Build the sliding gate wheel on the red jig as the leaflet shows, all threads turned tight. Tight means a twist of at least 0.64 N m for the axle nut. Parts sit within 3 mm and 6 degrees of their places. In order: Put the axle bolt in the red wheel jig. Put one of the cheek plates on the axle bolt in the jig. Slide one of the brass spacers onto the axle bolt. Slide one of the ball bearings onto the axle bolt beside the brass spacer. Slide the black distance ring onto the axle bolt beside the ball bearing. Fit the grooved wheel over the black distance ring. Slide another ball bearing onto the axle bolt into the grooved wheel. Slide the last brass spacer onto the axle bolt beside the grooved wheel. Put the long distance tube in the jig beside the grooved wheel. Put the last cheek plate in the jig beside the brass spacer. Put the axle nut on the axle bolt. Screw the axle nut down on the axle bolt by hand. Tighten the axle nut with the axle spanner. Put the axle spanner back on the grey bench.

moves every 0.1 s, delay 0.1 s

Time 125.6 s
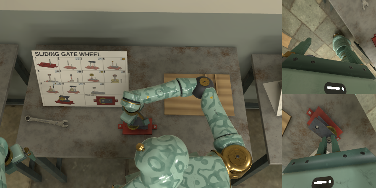C564 R490830378500600499429500429016e561778393 L390779314500600499584500554110e421715249

R500501501501553499500e498517497
R500501501501553499500
R501501501500553500500e499511498
R501502500500553500500e500506499
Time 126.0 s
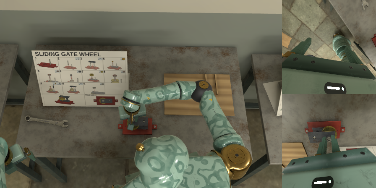C564 R490830378500600499400500501016e561785392 L390779314500600499584500554110e421715249

R501502500501554500500e500503500
R501502501501554500500e500502500
R501502501500552500500e500502499
R501502501500544500500e500500500
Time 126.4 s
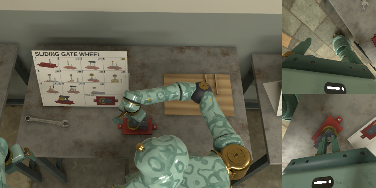C564 R490830378499600499432500573016e561786392 L390779314500600499584500554110e421715249

R501502501500534499511
R501502501500519499500
R501501501501507500500
R501499499501501500500
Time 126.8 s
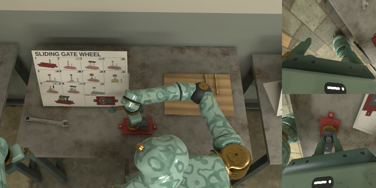C564 R490830379500600499467501595027e561786392 L390779314500600499584500554110e421715249

R500499499500498500500
R500500499500491500500
R500500500500483500500
R500499500500468500500
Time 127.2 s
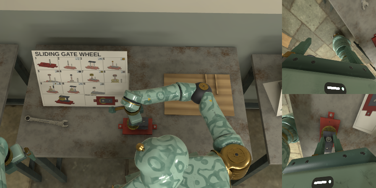C564 R490830378500600500459500591027e561785392 L390779314500600499584500554110e421715249

R500499500500454500500
R500499500500447500500
R500499500500446500500
R501499500500447500500
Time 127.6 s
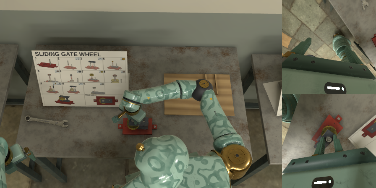C564 R490830378500600500416501554027e561780393 L390779314500600499584500554110e421715249

R501499499500446500500
R500499499500446501500
R500499500500446501500
R500499500500447500500
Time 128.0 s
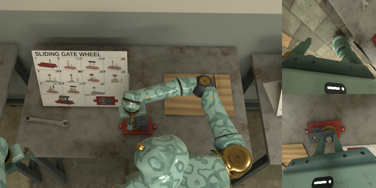C564 R490830378500600500403500476027e561774394 L390779314500600499584500554110e421715249

R500500500500446500500
R500499500500447500500
R500499500500447500500
R500499499500446500500e500492499
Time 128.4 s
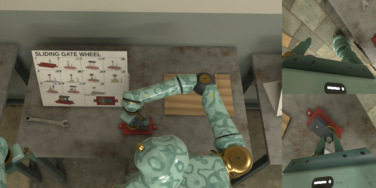C564 R490830378501600500459500409027e560766393 L390779314500600499584500554110e421715249

R500499499500446501500
R500500499500446500500
R500500500500447500500
R500499500500447500500
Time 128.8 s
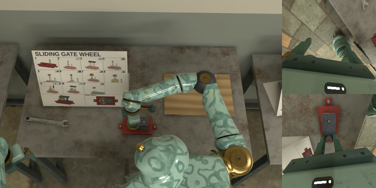C564 R490830378501600500538500408027e560762393 L390779314500600499584500554110e421715249

R501499500500447500500
R501499500500446500500
R500499500500446500500
R500499500500446500500
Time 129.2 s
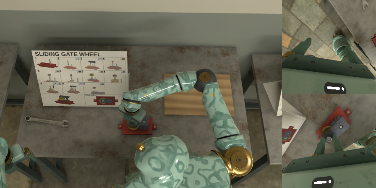C564 R490830378500600500589500454027e560759392 L390779314500600499584500554110e421715249

R500500500500446500500
R500500499500446500500
R500499499500448500500
R500499500500455500500
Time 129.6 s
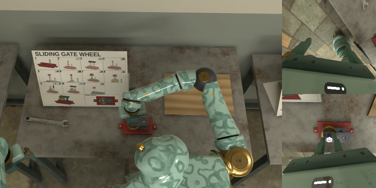C564 R490830378500600500594500533027e559756391 L390779314500600499584500554110e421715249

R500499500500466500500
R501500499500481500500
hold
R500500500500499500500
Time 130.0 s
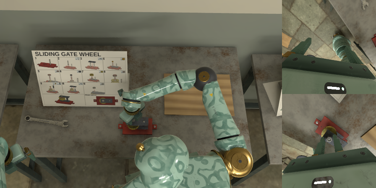C564 R490830378500600500566500575027e558754391 L390779314500600499584500554110e421715249

R500499500500500500486
hold
hold
hold
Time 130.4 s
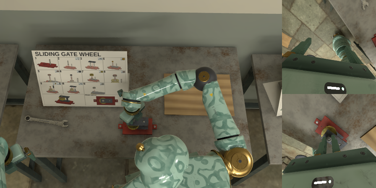C564 R490830378500600500565500576017e558754391 L390779314500600499584500554110e421715249

R500499500500500500496
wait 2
R501500500501513501500
R501500500501528500500
R500500500500541500500e501507502
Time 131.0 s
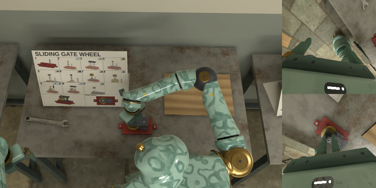C564 R490830378500600500575500566016e559754391 L390779314500600499584500554110e421715249

R500500500499548500500
R500500500500551500500
R500500500500553500500
R500500499500553501500
